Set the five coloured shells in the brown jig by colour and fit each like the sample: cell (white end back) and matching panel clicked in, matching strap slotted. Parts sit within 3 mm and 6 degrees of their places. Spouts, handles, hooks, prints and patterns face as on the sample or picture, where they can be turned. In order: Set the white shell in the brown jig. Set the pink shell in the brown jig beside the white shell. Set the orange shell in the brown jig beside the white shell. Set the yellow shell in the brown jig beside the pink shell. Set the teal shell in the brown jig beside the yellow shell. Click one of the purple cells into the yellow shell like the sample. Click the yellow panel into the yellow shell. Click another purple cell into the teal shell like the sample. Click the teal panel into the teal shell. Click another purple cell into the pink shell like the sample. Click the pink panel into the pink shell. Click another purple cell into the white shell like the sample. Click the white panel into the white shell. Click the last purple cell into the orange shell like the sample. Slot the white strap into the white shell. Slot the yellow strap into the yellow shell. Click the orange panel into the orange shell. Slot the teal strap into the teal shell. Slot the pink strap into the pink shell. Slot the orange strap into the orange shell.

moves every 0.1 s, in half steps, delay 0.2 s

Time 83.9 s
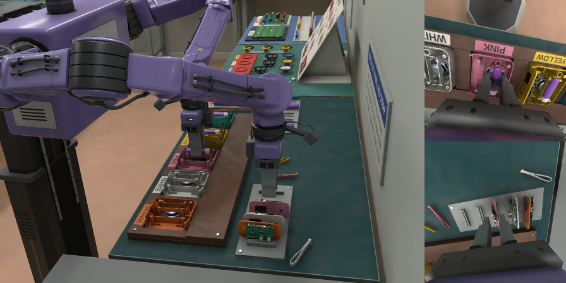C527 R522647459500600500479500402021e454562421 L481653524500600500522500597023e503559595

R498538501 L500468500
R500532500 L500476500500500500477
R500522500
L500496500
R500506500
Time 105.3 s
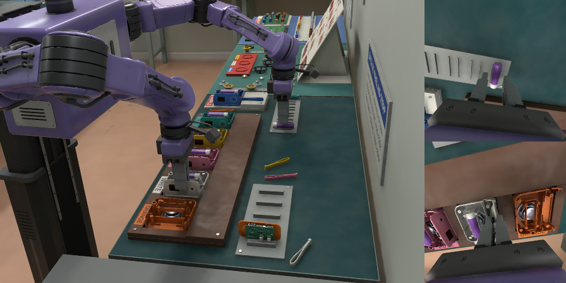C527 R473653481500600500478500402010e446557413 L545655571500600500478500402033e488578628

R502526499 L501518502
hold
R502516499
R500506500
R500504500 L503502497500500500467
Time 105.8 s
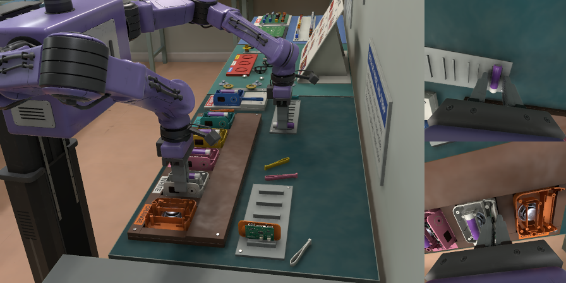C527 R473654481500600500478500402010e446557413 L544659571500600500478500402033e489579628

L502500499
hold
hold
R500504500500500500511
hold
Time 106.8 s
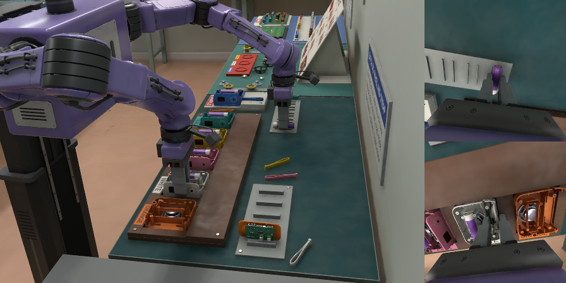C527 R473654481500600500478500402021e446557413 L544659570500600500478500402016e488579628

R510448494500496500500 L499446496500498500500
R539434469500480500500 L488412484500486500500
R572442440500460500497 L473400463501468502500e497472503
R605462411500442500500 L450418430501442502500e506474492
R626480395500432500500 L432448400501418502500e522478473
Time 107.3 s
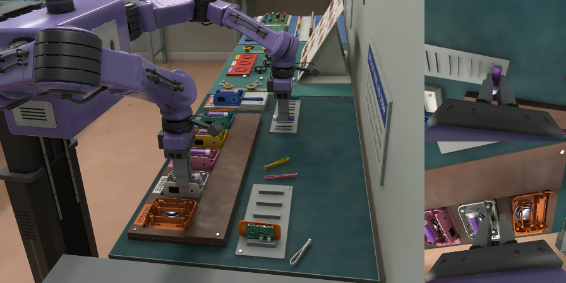C527 R477646478500600500486500401019e443553411 L543649569501600500484500401016e487575629

R634492389500428500500 L416478379501402502500e534480457
R637498386500426500500 L411492373498394501500
R635500388500426500500 L407498372498392501500
R637500386500426500500 L407498372498392501500
R637502389500426500500 L407500372498390501500e547470411
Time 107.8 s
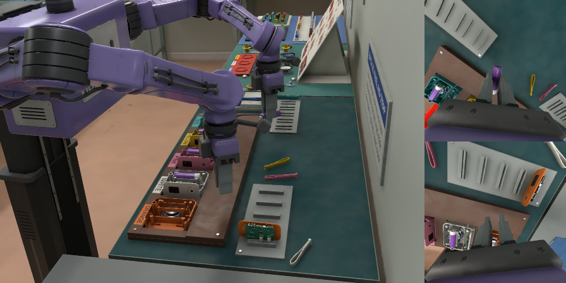C527 R503643457500600500532501405018e442553411 L528642547501600500544500410016e493571622

R637504389499428498500 L408500370500390500500e545468403
R628512397500432497500 L410500372500390500500
R613522407500440497500 L408500373498392501500
R581544435500454497500 L407498372498390501500e528458370
R550562460499472498500 L407500372498390501500e518460365
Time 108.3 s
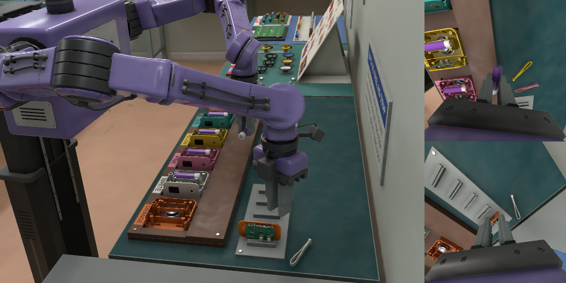C527 R529645436499600501572501430018e452561418 L511642522500600501593500462016e502564602

R522566483499486498500 L407500372498390501500e506458354
R508558493 L408500370499390498500e493460352
R503536500 L408500370499390498500e481462350
R500518500 L408498370497390500500e468466350
L408498370497392500500e455468354
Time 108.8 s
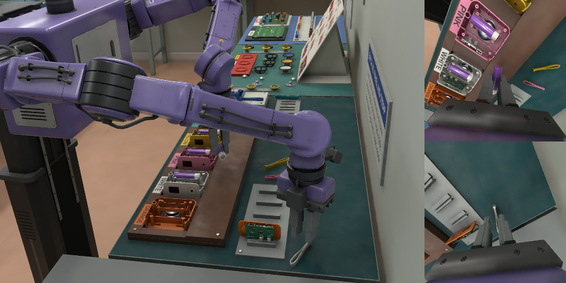C527 R535655431500600500580500440018e457571423 L493642497500600501594499534016e503556573

L411498373497394500500e443472359
L416500379498400501500e436480368
L423504390497406500500e433488383
L433510405497420500500
L446518422497434500500
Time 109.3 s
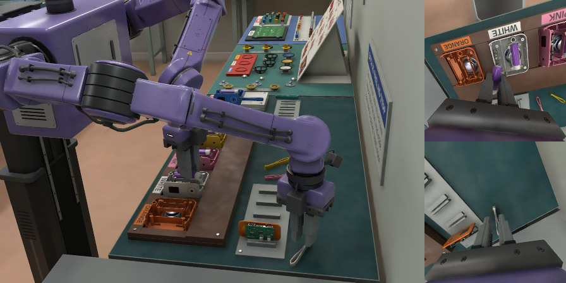C527 R535656431500600500580500440018e457571423 L476642473500600501550499587016e492550546

L465526448498458501500
L484530472498476501500
L496524490
L500514497
hold
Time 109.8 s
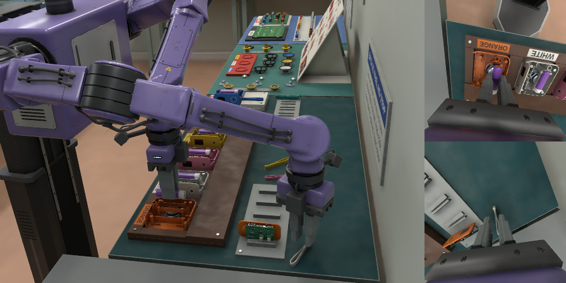C527 R535656431500600500580500440018e457571423 L468647463500600501522499598016e485552535

hold
L500500500
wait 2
L500504500
L499510498500502500500
L499516498
L500522500
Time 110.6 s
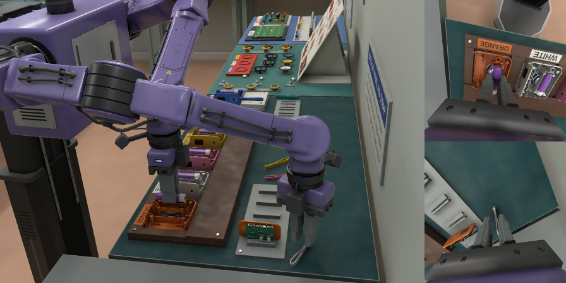C527 R535656431500600500580500440018e457571423 L469648462500600500521500598016e485553534

L500520500e507518499
L498518501e510520502
Le510518502
hold
hold
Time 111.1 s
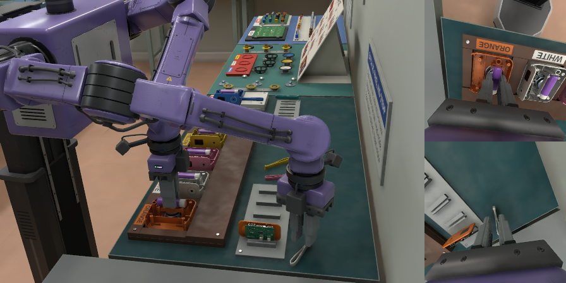C527 R535656431500600500580500440018e457571423 L468651462500600500522500597016e486556534

hold
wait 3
R502506499 L500510500
R504514499 L500518500
R504520499 L500520500
R504524499
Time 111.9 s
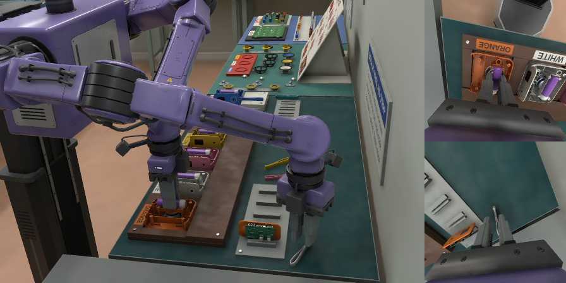C527 R535656431500600500580500440018e457572423 L468652462500600500522500597016e486557534

R502522499 L501514502500500500500
R502520499 L501514502500500500510
R502514499 L501508502500500500507
L498500501
L500486500
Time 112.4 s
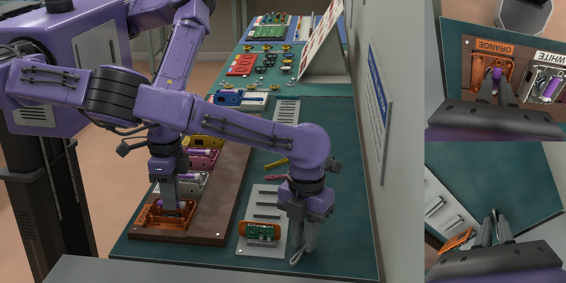C527 R535660431500600500580500440018e458574424 L468654463500600500522500597026e486557533

R498500501500500500482 L498486501
L498480501
L500470500
L500468500
L500476500500500500477e504492507
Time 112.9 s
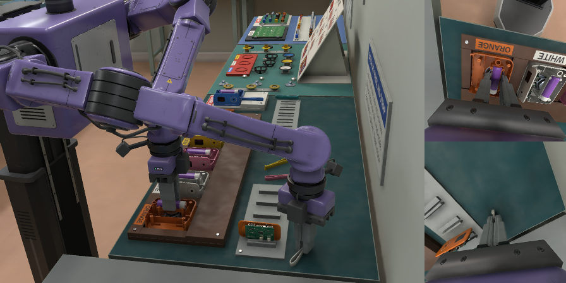C527 R535661431500600500580500440004e458574424 L468651463500600500522500597023e486555534

hold
L500498500
hold
hold
hold
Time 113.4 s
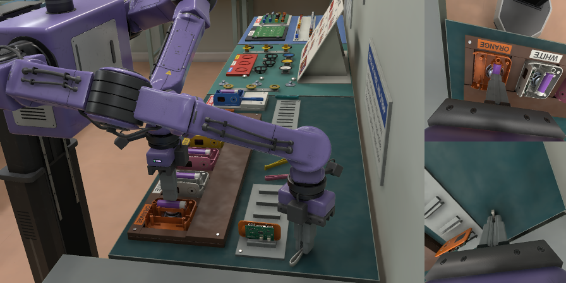C527 R535661431500600500580500440004e458574424 L468648462500600500522500597000e486554535

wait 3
L500504500
L500510500
L500514500
L500514500
L500514500
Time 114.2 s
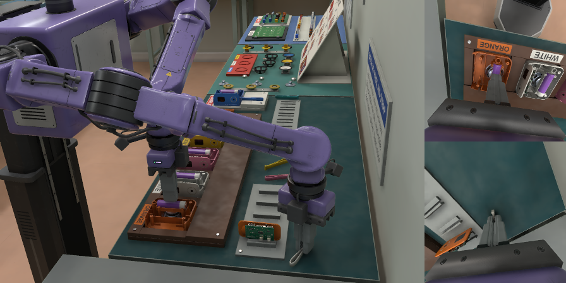C527 R535661431500600500580500440004e458574424 L468649463500600500522500598000e486555535

L500514500
L500520500
L500524500
L500524500
L500522500
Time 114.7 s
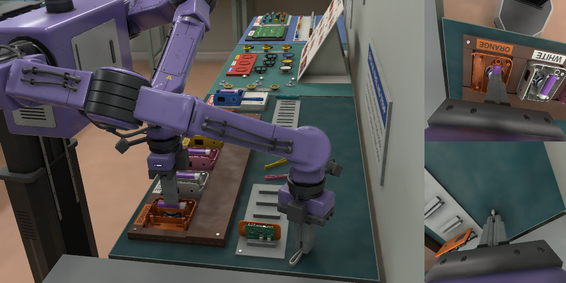C527 R535661431500600500580500440004e458574424 L468650462500600500522500598000e486555534

L501500502
R503498497 L509474508503496500500e506484516
R502474499 L540458534501486502500e521468543
R498444501500498500500 L578450565500472500518e537454576
R491408514500486500500 L607460595500460500500e547452600
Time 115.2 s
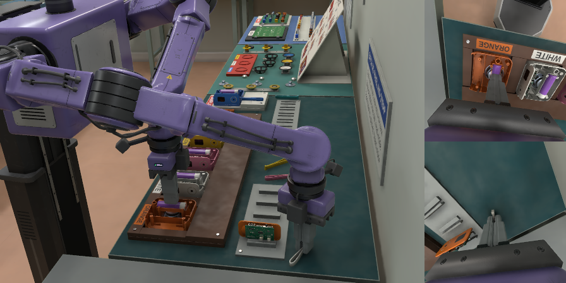C527 R535661430500600500580500440004e458574424 L470648463500600500520500598000e487554536

R477392528500470500500 L624478612500454500500e548462610
R454410551500442500500 L631490617500452500500e543472611
R433442572500418500500 L635498616500452500500e538480610
R417474588500400503500 L634500617500450500500e532486607
R411490596500392503500 L635500619503450500500e525492602
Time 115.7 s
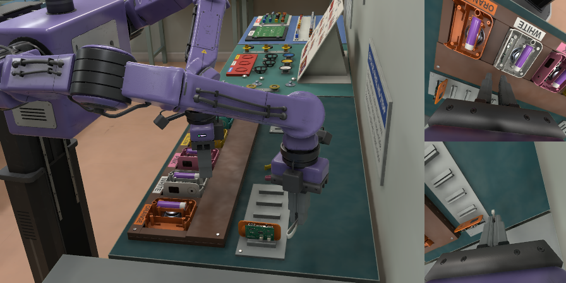C527 R530644437501600500592499461004e452562419 L493643483500600499492501600018e496546556

R411498599500390503500 L635502619503450500500e519496598
R411500599501388502500 L634504617503452500500e515504590
R411502599501388502500 L626512608500454500500e511510580
R409502600501388502500 L611522597500460500500e511518565
R409502600501388502500 L580544571502470499500e513528536
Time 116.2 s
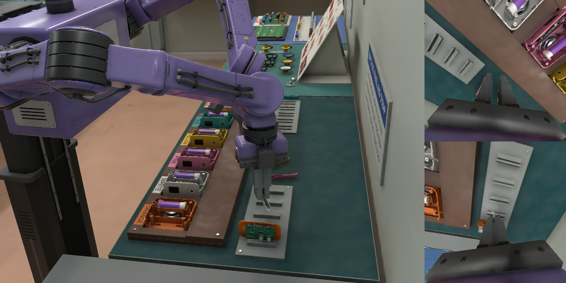C527 R513643455500600500595500532004e447555415 L519644506499600500459500591018e500546576

R412500597501390502500 L549560545502482499500
R417502591501396502500 L523564520
R423508583501404502500 L508556506
R434518571500418500500 L503534500
R448528556500436500500
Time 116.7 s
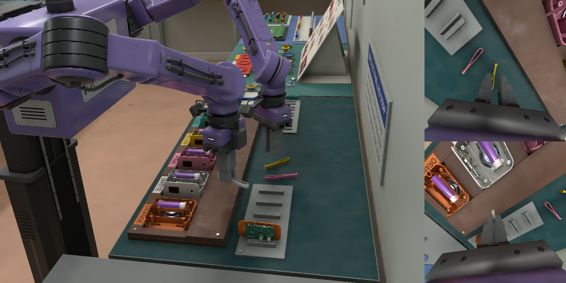C527 R497643474500600500549500587004e447551417 L530654515500600500447500585018e502552579

R466538537500458500500 L500506500
R482540519
R492530507
hold
hold
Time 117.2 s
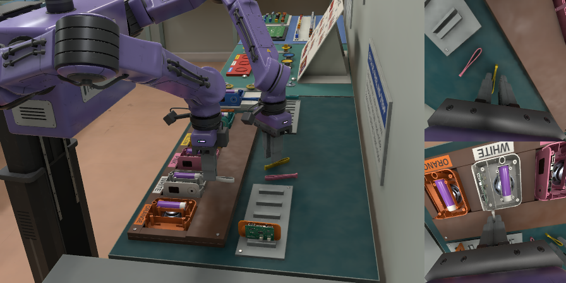C527 R490649481500600500521500598004e451553420 L530656515500600500447500585018e503553579

R500500500
hold
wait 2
R502506499
R503510497
R503514497
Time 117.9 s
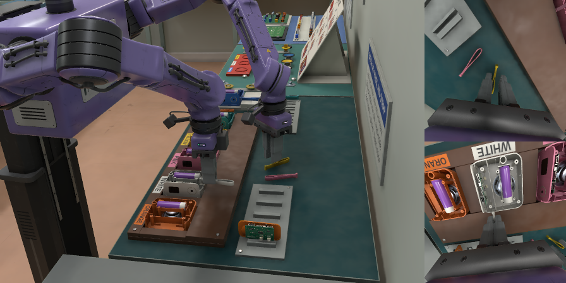C527 R490650481500600500521500598004e451553420 L530656515500600500448500585018e503553579

R502514499
R500514500
R500512500
R500508500
hold
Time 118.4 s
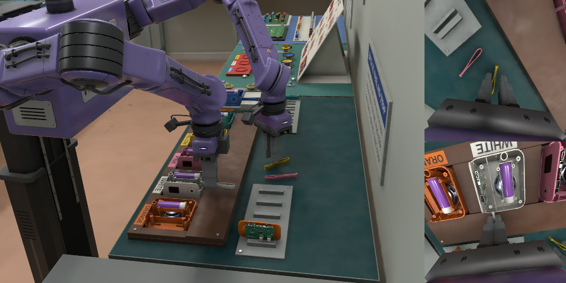C527 R490652481500600500521500598004e451554420 L530656515500600500448500585018e503553579

hold
hold
L500500500
hold
hold
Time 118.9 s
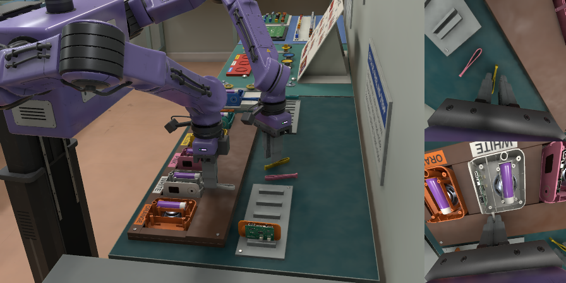C527 R490653481500600500521500598004e452555420 L530656515500600500448500585018e503553579

R499508498
R499512498
R499514498
R500514500
R500512500
hold
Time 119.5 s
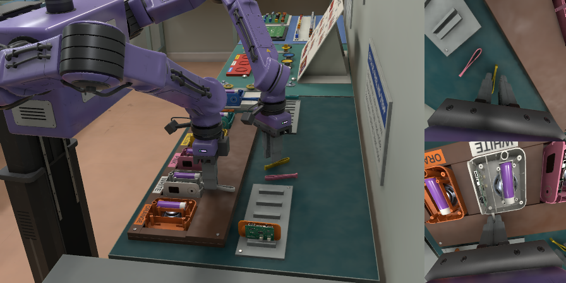C527 R490654481500600500521500598004e452555420 L530656515500600500448500585018e503553579

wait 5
R499516498
R499522498
R499528498
R499534498
R499534498
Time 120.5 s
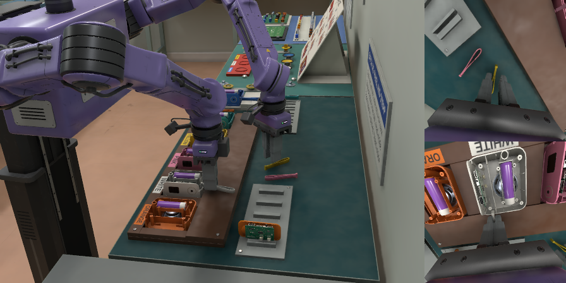C527 R490654481501600500521500598004e452555420 L529656515500600500448500585018e503553579

hold
R500524497
R500514497
R500512497
hold
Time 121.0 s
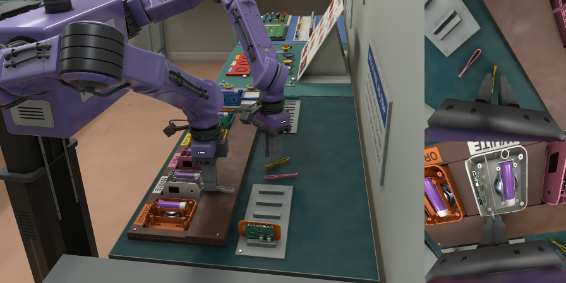C527 R490655481503600500521500598004e452555420 L529656515500600500448500585018e503553579

hold
hold
hold
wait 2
R499514498501500504510 L503508497500498500500
L505516496
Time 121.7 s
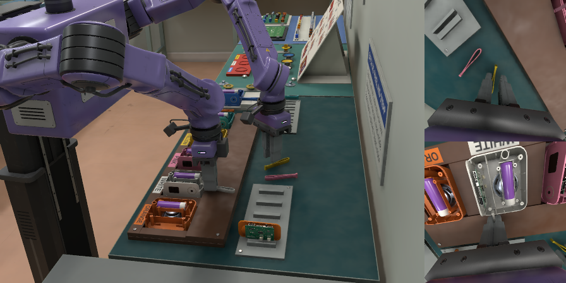C527 R490654481502600500521500598004e452555420 L529656515500600500447500585018e503553579

L505524496
R500498500 L503526497
R500480500 L499522498
R500464500 L499520498
R500462500
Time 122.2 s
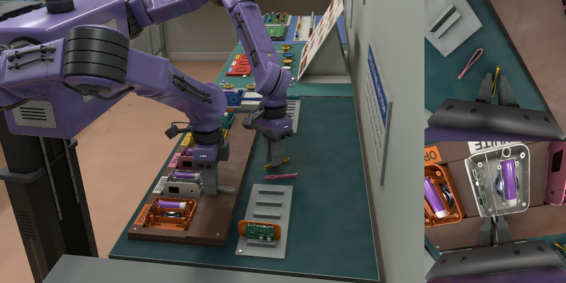C527 R490656481500600500521500598014e452556420 L530660515500600500447500585018e503555577

R500472500498502501486 L500510500
hold
hold
R500500500500500500500
hold
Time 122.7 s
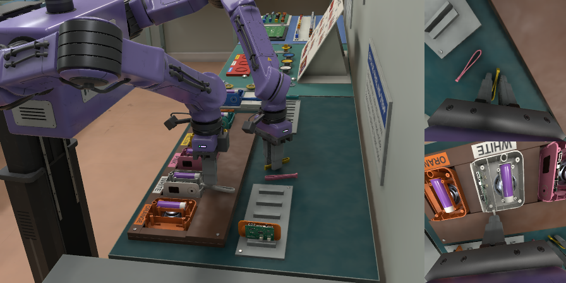C527 R490651481500600500522500598000e451553420 L530661515500600500447500585018e503556576

L500500500500500500482
hold
hold
hold
hold
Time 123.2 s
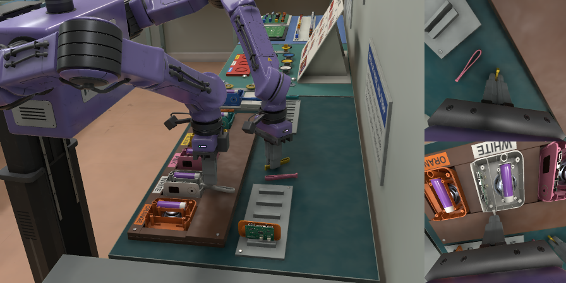C527 R490651481500600500522500598000e451553420 L530661515500600500447500585005e503556576

hold
R500506500 L500472500e498490513
R500512500 L497440503500502500500e491470523
R500518500 L483404514500512500500e483448547
R498520501 L465390536500528500500e474434568
R498520501 L431410570501554502500e469442601
R498526501 L405442598501578502500e464460626
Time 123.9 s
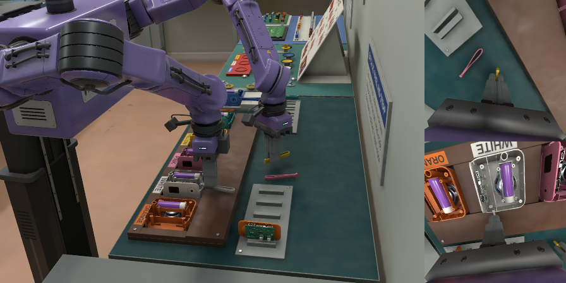C527 R490652481500600500522500598000e451554420 L529652516500600500449500586005e501550582

R498532501 L389478613501590502500e462484636
R500536500 L391500613501592502500e461502632
R500534500 L404518597501580502500e465516610
R500526500 L424532577501564502500e474526583
R502500499 L453540549501542502500
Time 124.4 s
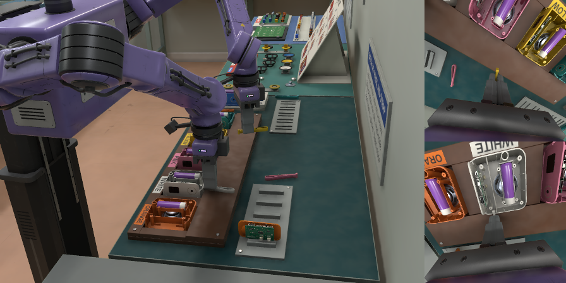C527 R490654481500600500521500598000e452555420 L511643534501600499497501600005e494545607

R503472497500504500500 L477544525
R508446488500526500500 L495532510
R514426477502554499500 L497518503
R518438463500582500500
R523462456500600500523
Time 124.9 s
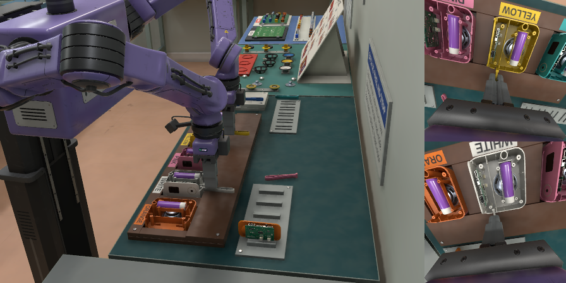C527 R491650480500600500527500596000e449553419 L503650542500600500521500598005e493549612

R529486448500610500500
R532496448500614500500
R531500447500616500500
R529500448500616500500
R528500447499616498500
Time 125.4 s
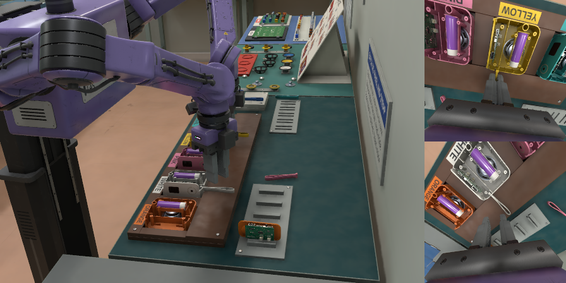C527 R496644471500600500582500558023e445552414 L503650542500600500521500598005e493549612

R529500448499616498500
R531500447499616498500
R529500448500616500500
R529500448500616500500
R529500448500614500500
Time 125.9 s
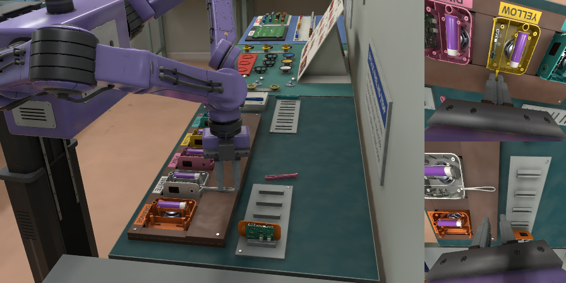C527 R501643461500600500598500483023e443554411 L503650542500600500521500598005e493549612

R529500448500614500500
R531500447499614498500
R529500448499616498500
R529500448498614501500
R527500452500610500500
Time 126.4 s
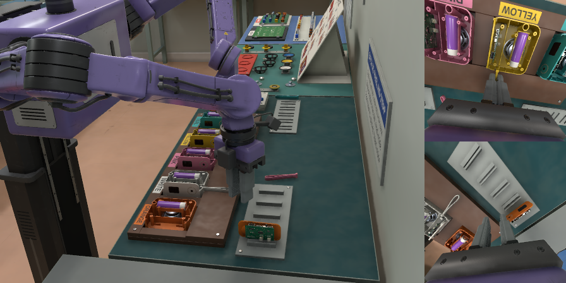C527 R507643451500600500558500419023e441557409 L503650542500600500521500598005e493549612

R526500454500602500500
R523504462499588498500
R519508467499574498500
R513518478500550500500
R508526488500528500500
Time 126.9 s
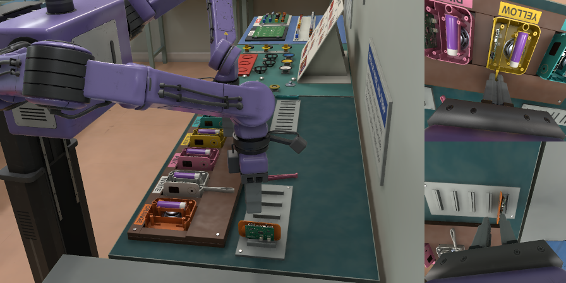C527 R512644442500600500492500400023e441559408 L503650542500600500521500598005e493549612

R503524495
hold
hold
hold
hold
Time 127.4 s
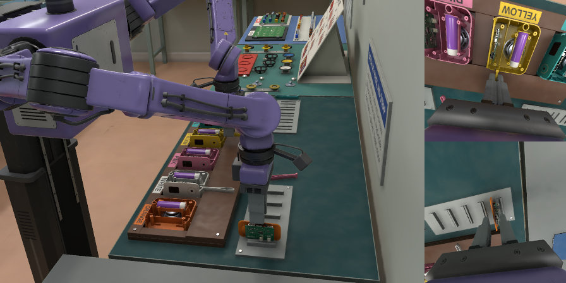C527 R514648440500600500475500403023e442561408 L503650542500600500521500598005e493549612

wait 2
L502504499
L502508496
L502512496
L502514496
L502514499
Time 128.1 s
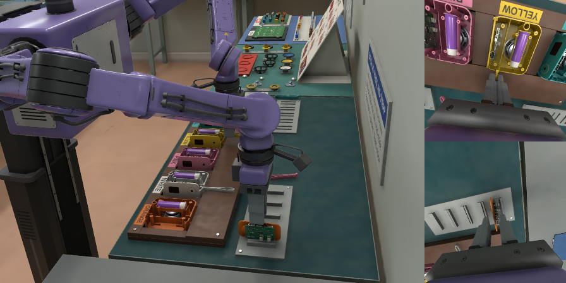C527 R514648440500600500475500403023e442561408 L503651542500600500521500598005e494549611

L500512500
L500508500
hold
hold
hold
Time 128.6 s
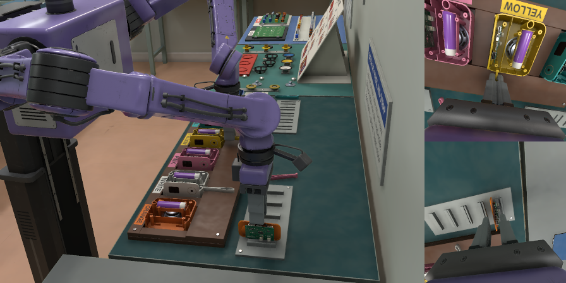C527 R514647440500600500475500403023e442561408 L503653542500600500521500598005e495550610

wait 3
R500500500 L500508503
L500510503
L500514503
L500514500
L500512500
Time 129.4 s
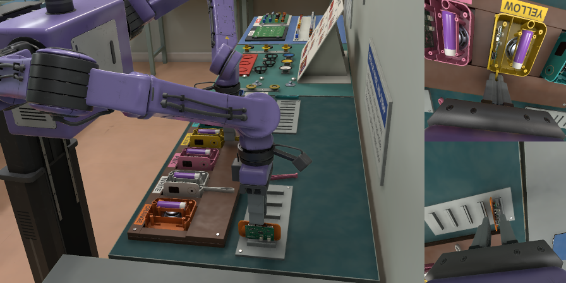C527 R514648440500600500475500403023e442561408 L503653542500600500521500598005e495550610

hold
hold
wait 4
R502508499500502500500 L500508503
R503516497 L500508503500500500510
R503528497 L500510503
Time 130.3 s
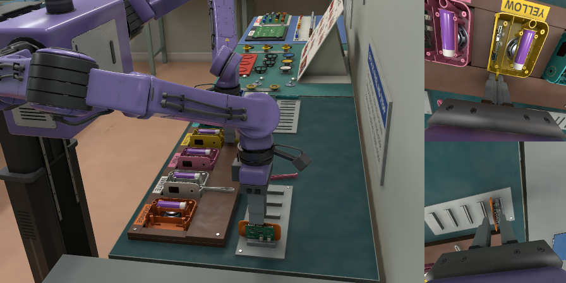C527 R514648440500600500475500403023e442561408 L503654542500600500521500598005e495551610

R504536499
R503538500
R500532500 L500496500
R497522500 L500482500e495496510
L500470500e491490514
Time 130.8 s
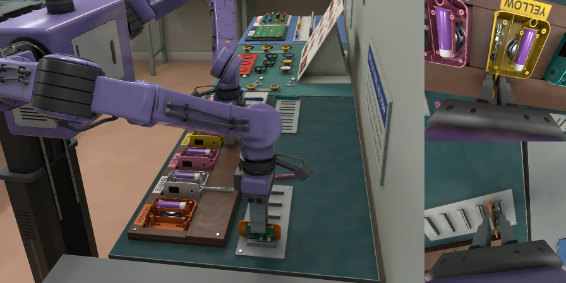C527 R514654439500600500474500403023e444564409 L503656542500600500521500598015e496551610

R500504500 L500466500e489490512
R500502500500500500477 L500474500500500500486
hold
hold
L500500500
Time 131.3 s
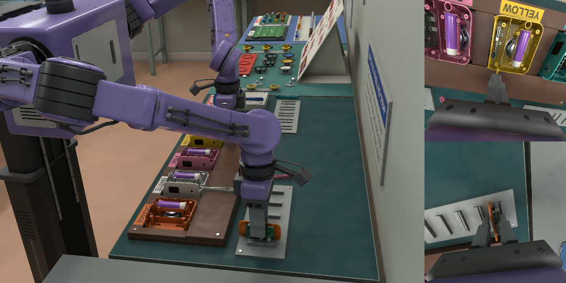C527 R514655439500600500474500403010e444565409 L503651542500600500521500598000e494550612

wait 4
R500474500 L500506500
R498446501500498500500 L500512500
R491414502500484500500 L500518500
R481400506500466500500 L500520500
R467418508500438500500 L498526501
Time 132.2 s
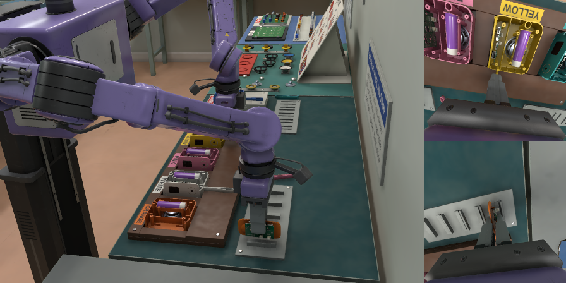C527 R514651439500600500475500403010e442562408 L503651542500600500521500598000e494550611

R457448511498416501500 L500532503
R448480513500400503500 L500534503
R448494513500394503500 L500536503
R447500515501392502500 L501532502
R445500513501390502500 L501524502
